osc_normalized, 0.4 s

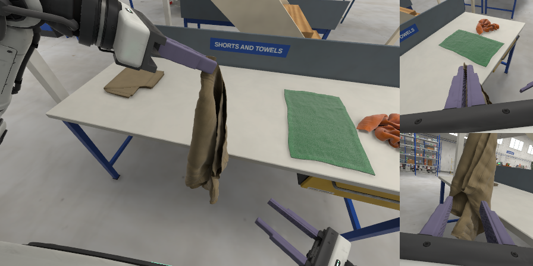R 294 -143 910, 58 82 0, 82 -58 0, 54. L 457 45 1215, 49 -71 -50, -82 -57 0, 4. Base. Head 9 49. Camera 147 12 1366, 65 10 -75, 15 -99 0

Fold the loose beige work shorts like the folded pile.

[0.000, 0.000, 0.000, 0.000, 0.000, 0.000, 0.15, 0.000, 0.000, 0.000, 0.000, 0.000, 0.000, 1.00, 0.000, 0.000, 0.000, 0.000, 0.000]
